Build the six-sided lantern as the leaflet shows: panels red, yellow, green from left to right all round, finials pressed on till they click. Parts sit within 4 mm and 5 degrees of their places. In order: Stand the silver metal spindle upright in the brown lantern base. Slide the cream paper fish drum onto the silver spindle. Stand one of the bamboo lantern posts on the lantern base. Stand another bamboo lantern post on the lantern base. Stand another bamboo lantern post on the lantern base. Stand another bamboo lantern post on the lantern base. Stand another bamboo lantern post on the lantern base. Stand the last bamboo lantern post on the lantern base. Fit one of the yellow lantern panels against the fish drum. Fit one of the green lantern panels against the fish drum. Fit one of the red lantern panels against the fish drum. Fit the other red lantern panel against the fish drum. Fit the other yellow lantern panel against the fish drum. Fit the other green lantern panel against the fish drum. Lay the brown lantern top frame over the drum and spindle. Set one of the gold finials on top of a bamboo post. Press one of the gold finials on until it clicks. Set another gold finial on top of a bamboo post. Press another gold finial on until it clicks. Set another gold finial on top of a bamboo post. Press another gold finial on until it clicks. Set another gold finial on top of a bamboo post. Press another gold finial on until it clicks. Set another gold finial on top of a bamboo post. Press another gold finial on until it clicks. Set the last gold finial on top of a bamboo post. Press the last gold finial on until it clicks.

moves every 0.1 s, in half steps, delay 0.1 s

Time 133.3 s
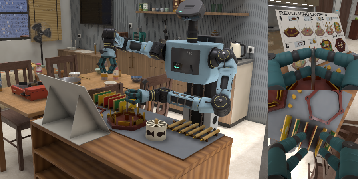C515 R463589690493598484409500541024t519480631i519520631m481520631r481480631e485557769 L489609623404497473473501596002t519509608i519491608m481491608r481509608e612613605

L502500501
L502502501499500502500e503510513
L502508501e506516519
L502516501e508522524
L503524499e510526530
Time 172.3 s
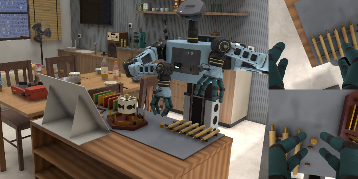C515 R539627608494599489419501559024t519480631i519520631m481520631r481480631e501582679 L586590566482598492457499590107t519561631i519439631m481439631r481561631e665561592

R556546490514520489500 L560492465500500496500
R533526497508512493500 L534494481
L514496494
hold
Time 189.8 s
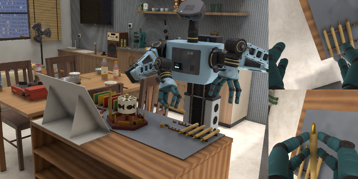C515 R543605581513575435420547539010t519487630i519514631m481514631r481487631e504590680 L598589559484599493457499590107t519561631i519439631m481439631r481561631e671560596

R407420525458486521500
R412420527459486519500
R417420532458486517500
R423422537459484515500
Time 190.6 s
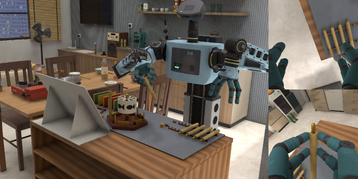C515 R516578592515539409408539501010t519487630i519514631m481514631r481487631e484589705 L598589559484599493457499590107t519561631i519439631m481439631r481561631e671560596

R439430563458480508500
R441434569458480508500
R442438574457478505500
R444444579456478502500
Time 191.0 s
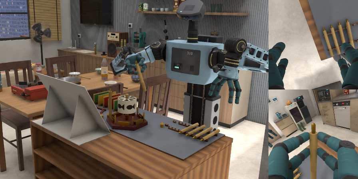C515 R506566602525517405407532482010t519487630i519514631m481513631r481487631e479588721 L598589559484599493457499590107t519561631i519439631m481439631r481561631e671561596

R446448585457478501500
R448456590457478501500
R448460595456476498500
R448468602455476495500
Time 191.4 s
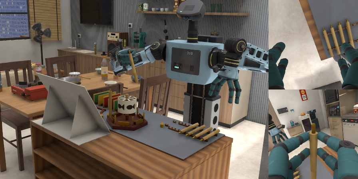C515 R497557616537495407410523463010t519487630i519514631m481513631r481487631e479591735 L598589559484599493457499590107t519561631i519439631m481439631r481561631e671561596

R447474608455474495500
R447484614456474493500t500510496i500480491m500481491
R446494616458474494500
R454516609465474498500
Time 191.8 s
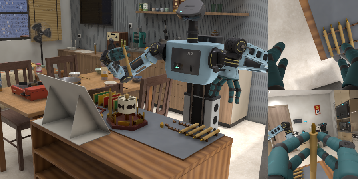C515 R489553634549473417417514446010t519487630i519514631m481513631r481487631e488604740 L598589559484599493457499590107t519561631i519439631m481439631r481561631e671561596

R465544592477476506500
R482580563493482514500
R496608534509488522500
R506624510520492526500
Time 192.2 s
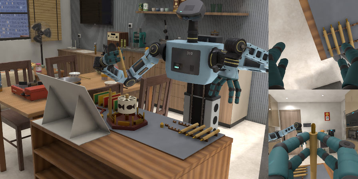C515 R483561649559467426423504436010t519487630i519514631m481513631r481487631e494611743 L598589559484599493457499590107t519561631i519439631m481439631r481561631e671561596

R510632498528494530500
R510632494529496531500
R508624497528498530500
R504602500520500522500e498492517
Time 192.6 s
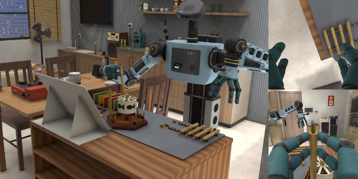C515 R485583648565488425424501435010t519487630i519514631m481513631r481487631e496611746 L598589559484599493457500590107t519561631i519439631m481439631r481561631e671561596

R504576502515500514500
R502544501
hold
hold
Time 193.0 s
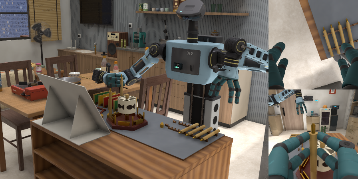C515 R485596648565499424424500435010t519487630i519514631m481513631r481487631e496611749 L598589559484599493457500590107t519561631i519439631m481439631r481561631e671561596

R501500503
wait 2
R503496499499500502500
R504492497
R504492497501500503500
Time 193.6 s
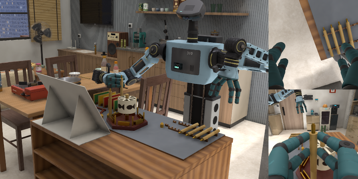C515 R485596648565500424424500435010t519487630i519514631m481513631r481487631e496611749 L598589559484599493457500590107t519561631i519439631m481439631r481561631e671561596

R502496501
R501506503
R501516503
R502524501
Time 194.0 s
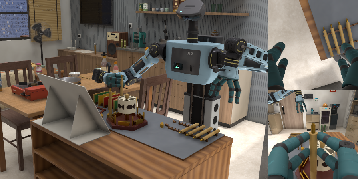C515 R485596647565501424424499435010t519487630i519514631m481513631r481487631e495610749 L598589559484599493457500590107t519561631i519439631m481439631r481561631e671561596

R502530501
R501542503
R501554503
R501556503
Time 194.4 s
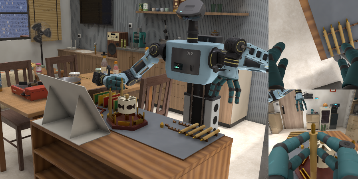C515 R485601647565501424424499435010t519487630i519514631m481513631r481487631e497612748 L598589559484599493457500590107t519561631i519439631m481439631r481561631e671561596

R501550503
R501532503
hold
hold
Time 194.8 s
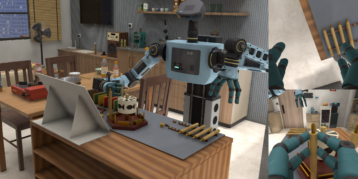C515 R485609647565500424424499435010t519487630i519514631m481513631r481487631e499614748 L598589559484599493457500590107t519561631i519439631m481439631r481561631e671561596

hold
hold
R502502501t500508497i500485493m500485493r500513494
Rt500503499i500495498m500495498r500505498
R501502503t500499500i500501500m500501500r500499500
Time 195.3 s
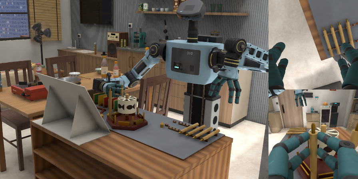C515 R486610647565501424424499435010t519487630i519514631m481514631r481487631e499614747 L598589559484599493457500590107t519561631i519439631m481439631r481561631e671561596

Rt500497500i500503500m500503500r500497500
Rt500495500i500505500m500505500r500495500
R498500504
R491494513
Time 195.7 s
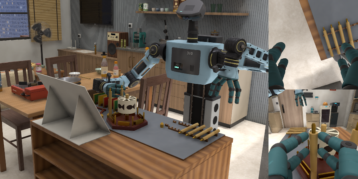C515 R486610647565501424424499435018t519483631i519518631m481517631r481483631e499614747 L598589559484599493457500590107t519561631i519439631m481439631r481561631e671561596

R481486524r500498500
R474468534t500499500m500501500
R469452538
R477446528
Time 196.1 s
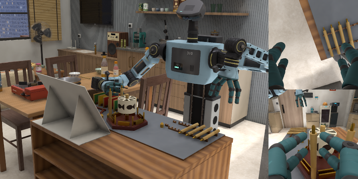C515 R482607651565501424424499435022t519481631i519520631m481520631r481481631e498613749 L598589559484599493457499590107t519561631i519439631m481439631r481561631e671561596

R486452518
R496468507
Rt500499500
R501494503
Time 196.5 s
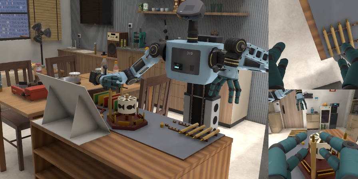C515 R480600654565501424424499435023t519481631i519520631m481520631r481480631e496610751 L598589559484599493457500590107t519561631i519439631m481439631r481561631e671561596

hold
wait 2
R502500501
R505498498497498501500
R513492491496494504500e489494490
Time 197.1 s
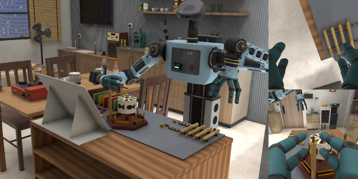C515 R480600654565501424424499435024t519480631i519520631m481520631r481480631e496610751 L598589559484599493457500590107t519561631i519439631m481439631r481561631e671561596

R522486484493488510500e482490482
R530480477490482515500e476484472
R538476470487476520500e472482463
R548472464485472526500e467476454
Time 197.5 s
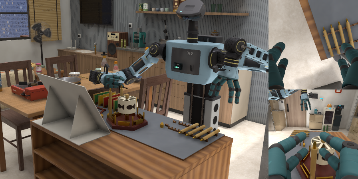C515 R484598651571502429430492429024t519480631i519520631m481520631r481480631e494609748 L598589559484599493457500590107t519561631i519439631m481439631r481561631e671561596

R555468463482468531500e462470447
R560466461481464537500e457462443
R563464465479458541500e455452439
R564466467479454545500e454440436
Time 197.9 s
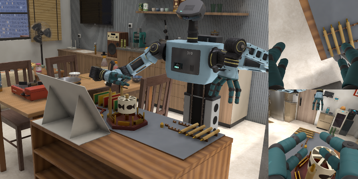C515 R493593644582510444448473419024t519480631i519520631m481520631r481480631e488604740 L598589559484599493457500590107t519561631i519439631m481439631r481561631e671560596

R562468475479452550500e454426436
R556470482479450554500e456414437
R545474491480450557500e458402441
R531478500484450559500e465394446
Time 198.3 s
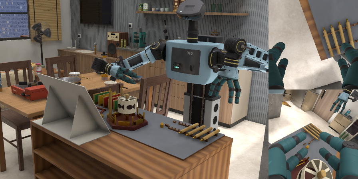C515 R503588640590529467484452414024t519480631i519520631m481520631r481480631e480593729 L598589559484599493457500590107t519561631i519439631m481439631r481561631e671560596

R514480507486450563500e472382454
R495480515490452564500e479372462
R474476525492454563500e486366475
R454470533496458561500e497364487
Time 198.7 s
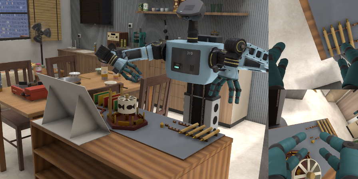C515 R505586641580559489527448419024t519480631i519520631m481520631r481480631e475574721 L598589559484599493457500590107t519561631i519439631m481439631r481561631e671560596

R438462543499464560500e505364494
R425452551502468557500e516368508
R414442559505474556500e524372519
R408430570505480552500e531378527
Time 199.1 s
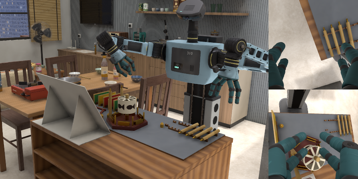C515 R494580648557582503559462429024t519480631i519520631m481520631r481480631e475552721 L598589559484599493457500590107t519561631i519439631m481439631r481561631e671560596

R407422576508486547500e537388537
R412414585508490542500e542398541
R418412591508494538500e546410546
R428410593506498532500e547422549
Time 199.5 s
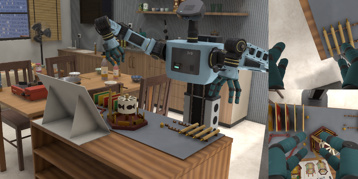C515 R478568661533594510572482433024t519480631i519520631m481520631r481480631e480532727 L598589559484599493457499590107t519561631i519439631m481439631r481561631e671560596

R439414594505502525500e547434549
R448420593504502522500e544444545
R458428587504504518500e541454543
R466438579503504515500e537464537
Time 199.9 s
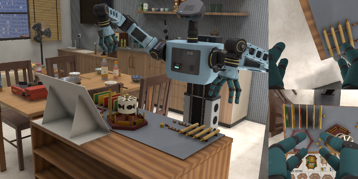C515 R467553677519597512574494433024t519480631i519520631m481520631r481480631e488520736 L598589559484599493457499590107t519561631i519439631m481439631r481561631e671561596

R476448569502504510500e531472531
R484460554503504508500e526480524
R491472540502502505500e519486516
R494484526e512490508
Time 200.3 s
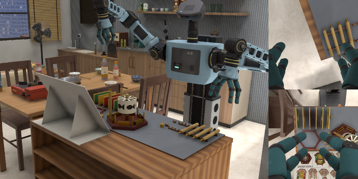C515 R463545688513598512572499431024t519480631i519520631m481520631r481480631e494515743 L598589559484599493457499590107t519561631i519439631m481439631r481561631e671560596

R498492513501500503500
hold
hold
hold
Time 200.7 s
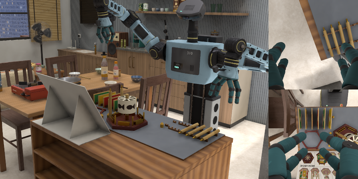C515 R462543690512598513572500431024t519480631i519520631m481520631r481480631e495514744 L598589559484599493457500590107t519561631i519439631m481439631r481561631e671560596

hold
hold
R503500504
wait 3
L489512512501496498500t500493500i500507500m500507500r500494500
L476526526502492496500t500488500i500512500m500512500r500489500
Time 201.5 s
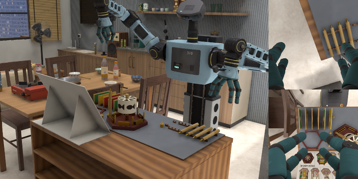C515 R463544690512598513572500431024t519480631i519520631m481520631r481480631e495514744 L598589559484599493457500590107t519561631i519439631m481439631r481561631e671560596

L455546544503486495500t500489500i500512500m500512500r500489500
L441562560504482493500t500489500i500511500m500511500r500489500
L431576570506480492500t500489500i500512500m500511500r500489500
L426584575506478492500t500489500i500512500m500512500r500489500
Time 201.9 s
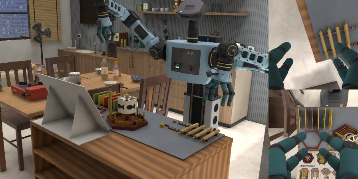C515 R463544690512598513572500431024t519480631i519520631m481520631r481480631e495514744 L592596565488599493451500587081t519549631i519451631m481451631r481550632e668562593

L425588576506478492500t500489500i500512500m500511500r500489500e440520463
L428592576506478492500t500488500i500512500m500511500r500489500e430524465
L430594572506480492500t500488500i500512500m500512500r500489500
L434598568507480495500t500488500i500512500m500512500r500488500
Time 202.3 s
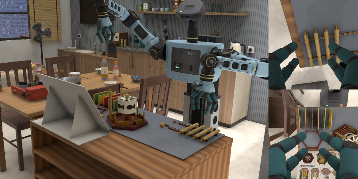C515 R463544690512598513572500431024t519480631i519520631m481520631r481480631e495514744 L579611577494600496440500580054t519534631i519465631m481464631r481537632e658565588

L439600563507482495500i500512500m500512500r500487500
L443598559506484496500t500494500i500506500m500506500r500494500
L456582547504488496500t500496500i500505500m500506500r500493500
L468562536504490497500t500496499i500505499m500505499r500495499
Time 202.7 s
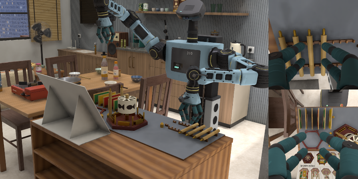C515 R463544690512598513572500431024t519480631i519520631m481520631r481480631e495514744 L568627588499600499431500573029t519523631i519477631m481476631r481524632e645572583

L484536519t500493498i500510497m500510497r500489497
Lt500500499i500501500m500501500r500498500
L499504502499500502500t500502500r500501500
Lt500503501
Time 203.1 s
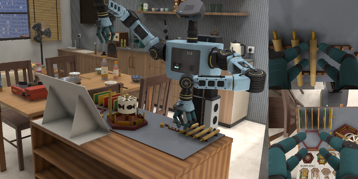C515 R462544690512598513572500431024t519480631i519520631m481520631r481480631e495514744 L564636592501600501428500570017t519517630i519484630m481483630r481517630e640576583

hold
R502500501 L502498501
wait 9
L503500499
hold
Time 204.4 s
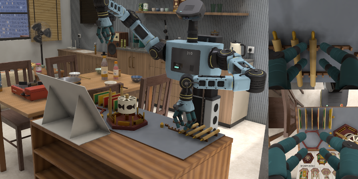C515 R463544690512598513572500431024t519480631i519520631m481520631r481480631e495514744 L564636592500600500428500570023t519520631i519481631m481480631r481520631e640576583

hold
hold
L501510503
L501520503
L501528503499500502500
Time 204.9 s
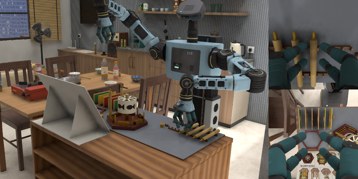C515 R463544690512598513572500431024t519480631i519520631m481520631r481480631e495514744 L564636592500600500428500570023t519520631i519481631m481480631r481520631e640576583

L500528500
L500520500
hold
hold
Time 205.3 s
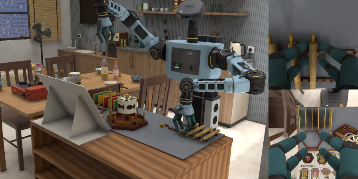C515 R463544690512598513572500431024t519480631i519520631m481520631r481480631e495514744 L564641592500600500428500570023t519520631i519481631m481480631r481520631e640578583

hold
hold
L504500502t500495500i500505500m500505500r500495500
L504500504
Lt500495500i500505500m500505500
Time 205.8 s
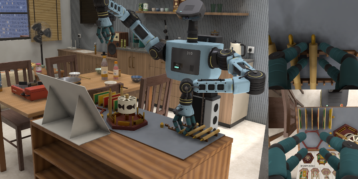C515 R463544690512598513572500431024t519480631i519520631m481520631r481480631e495514744 L564641592499600500428500570019t519518631i519482631m481482631r481518631e640578583

Lt500495500i500505500m500505500r500495500
Lt500495500i500503500m500505500r500495500
L502496501t500499500i500501500m500501500r500499500
L502478501t500495497i500509496m500508496r500493497
L499458497497500501500t500491496i500517493m500516493r500486494
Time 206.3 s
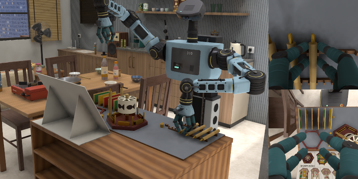C515 R463544690512598513572500431024t519480631i519520631m481520631r481480631e495514744 L564641592499600500428500570013t519514632i519485632m481485632r481515632e640578583

L489440490493502505500t500487494i500521490m500521490r500481491
L474432480489506512500m500519491
L451438468486514520500e483478494
L430446460483522525500
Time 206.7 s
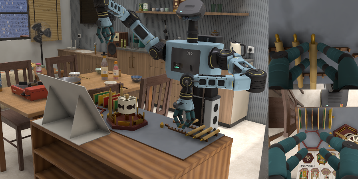C515 R463544690512598513572500431024t519480631i519520631m481520631r481480631e495514744 L562633591497600497429500571010t519513630i519487631m481487631r481514631e640576583

L418456458482528527500
L411460459481532529500
L408462465480532530500
L408464469480534530500
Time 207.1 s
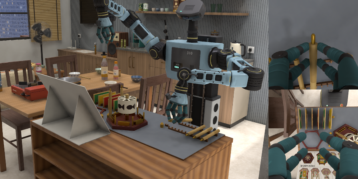C515 R463544690512598513572500431024t519480631i519520631m481520631r481480631e495514745 L549625584481598489441497580010t519513630i519487631m481487631r481514631e636574582

L407464475482534531500
L406466482485534533500
L406466491487536534500
L407468498489536535500e469504500
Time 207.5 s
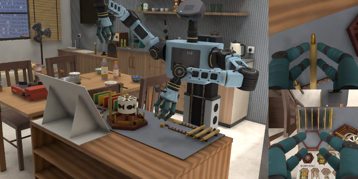C515 R463544690512598513572500431024t519480631i519520631m481520631r481480631e495514745 L533619579463592486458497591010t519513630i519487631m481487631r481514631e630574581

L409468503494536535500
L411470508495534536500
L413470516497534537500
L417472523500536536500
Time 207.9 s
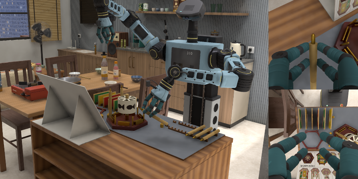C515 R463544690512598513572500431024t519480631i519520631m481520631r481480631e495514745 L516613579444582492479495598010t519513630i519487631m481487631r481514631e624575582

L421472527500536536500
L425470529502536537500
L430470532502534535500
L435468535502534535500
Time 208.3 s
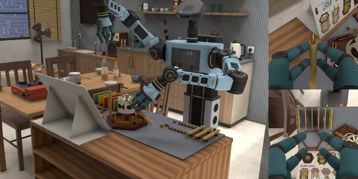C515 R463544690512598513572500431024t519480631i519520631m481520631r481480631e495514745 L502608584428570506501492600010t519513630i519487631m481487631r481514631e618578583

L442468535502534535500
L446466535502536535500
L451466535504536536500
L456468538505534534500
